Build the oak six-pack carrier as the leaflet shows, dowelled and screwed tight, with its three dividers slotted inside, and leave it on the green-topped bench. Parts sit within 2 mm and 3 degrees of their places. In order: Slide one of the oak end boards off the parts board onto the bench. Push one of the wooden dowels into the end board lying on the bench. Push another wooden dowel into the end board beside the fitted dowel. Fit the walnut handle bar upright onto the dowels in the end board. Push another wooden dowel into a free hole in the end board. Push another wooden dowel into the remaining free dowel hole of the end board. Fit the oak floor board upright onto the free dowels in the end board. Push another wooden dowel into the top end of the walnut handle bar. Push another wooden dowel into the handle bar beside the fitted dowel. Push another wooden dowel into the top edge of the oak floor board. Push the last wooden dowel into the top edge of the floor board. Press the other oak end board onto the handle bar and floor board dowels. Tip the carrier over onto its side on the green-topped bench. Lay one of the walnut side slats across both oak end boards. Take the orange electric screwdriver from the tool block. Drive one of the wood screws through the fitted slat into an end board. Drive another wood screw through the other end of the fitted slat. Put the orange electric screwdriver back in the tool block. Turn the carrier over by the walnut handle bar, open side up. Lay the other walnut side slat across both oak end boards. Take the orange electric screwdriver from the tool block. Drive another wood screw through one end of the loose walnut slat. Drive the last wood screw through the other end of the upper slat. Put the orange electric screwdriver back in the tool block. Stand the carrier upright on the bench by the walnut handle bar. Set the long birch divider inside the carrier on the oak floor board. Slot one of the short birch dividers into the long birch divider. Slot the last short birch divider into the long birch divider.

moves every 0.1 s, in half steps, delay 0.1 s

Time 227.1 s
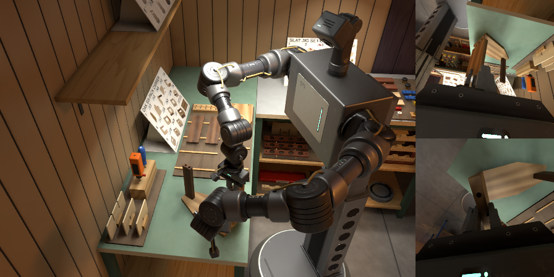C539 R514757482500600500423500564018e497664536 L498741437511579560402500518000e552659387

R503504500
R500504500
R500504500
R501506502
R501504502
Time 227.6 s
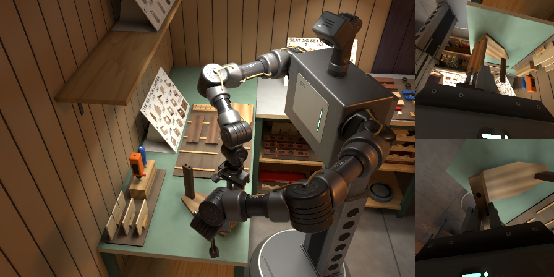C539 R515759482500600500423500563018e497665535 L498741437511579560402500518000e552659387

R501504502
R501506502502500499500
hold
hold
hold
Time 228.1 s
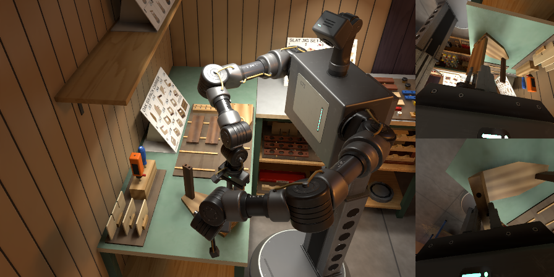C539 R515760482500600500423500563018e497666535 L498740437511579560402500518000e552659387

R501506502
R501508502
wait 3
R501508502 L503502518
R501510502 L508506539
R501512502 L516510572
R501514502 L522514597e490516507
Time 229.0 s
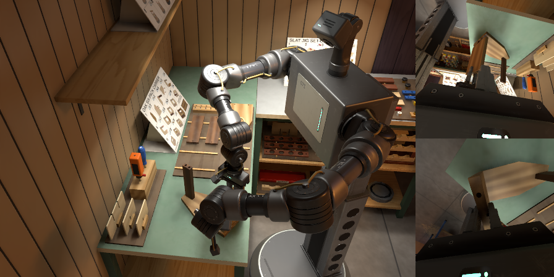C539 R515760482500600500423500563018e497666535 L499741441511579560402500517000e552661387

R501514502 L525516615e484520509
R501516502 L527518618e477524519
R500516503 L522526604e473530524
R500518503 L514534583e473534524
L510538556e478530521
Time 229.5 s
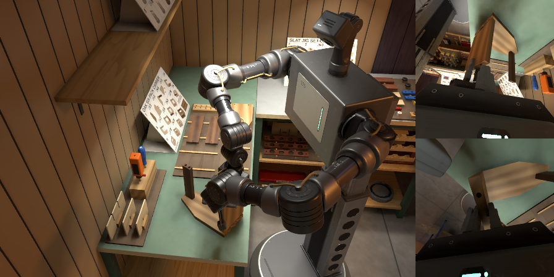C539 R515760482500600500423500563018e497666535 L504745465511579560402500518000e547665391

L504532537503498500500e488526514
R501520502 L502526516
R501524502 L499524506
R501526502 L497524500
R501528502 L497528500
